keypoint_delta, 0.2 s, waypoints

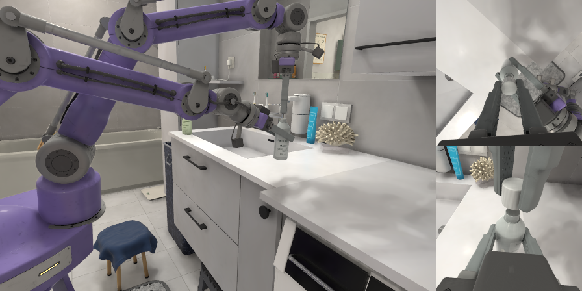R 200 154 758, 78 45 42, 47 0 -88, 41. L 193 70 755, 0 100 0, -26 0 -97, 25. Camera 283, 0 24 97, 100 -1 0

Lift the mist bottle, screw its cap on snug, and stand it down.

R500500500502500496498499504 L501508500500499506497499494
